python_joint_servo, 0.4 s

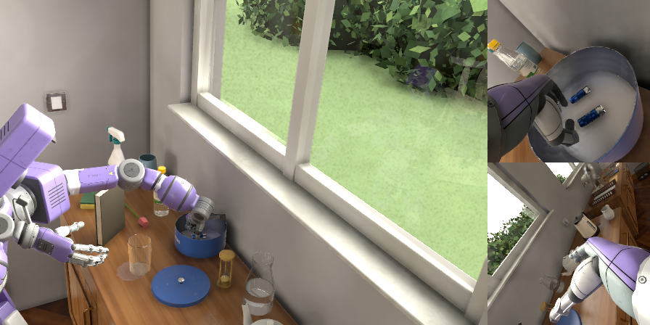R joints 98 42 -36 137 -122 85 -43, 452 -23 431, 30 91 -28, 91 -37 -21, 96, tips 15 -12 123, 21 106 124, 4 106 125, -13 107 122. L joints -59 126 46 50 89 -88 121, 450 596 52, -7 -5 -100, 62 -79 0, 16, tips 16 -25 106, 17 -69 108, 6 -43 75, -10 -40 66. Torso joints 452. Camera 1173 -883 1222, -31 84 -45, 92 38 8
right.servo_j([1.719, 0.726, -0.632, 2.383, -2.133, 1.481, -0.755])
right.gripper.move(0.096)
right.move_thumb(0.015, -0.012, 0.123)
right.move_index(0.021, 0.106, 0.124)
right.move_middle(0.004, 0.106, 0.125)
right.move_ring(-0.013, 0.107, 0.122)
left.servo_j([-1.031, 2.202, 0.801, 0.866, 1.559, -1.528, 2.119])
left.gripper.move(0.016)
left.move_thumb(0.016, -0.025, 0.106)
left.move_index(0.017, -0.069, 0.108)
left.move_middle(0.006, -0.043, 0.075)
left.move_ring(-0.010, -0.040, 0.066)
torso.move(0.452)

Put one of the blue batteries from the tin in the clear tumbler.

left.servo_j([-1.142, 2.268, 0.750, 0.769, 1.653, -1.426, 2.115])
left.move_index(0.018, -0.069, 0.108)
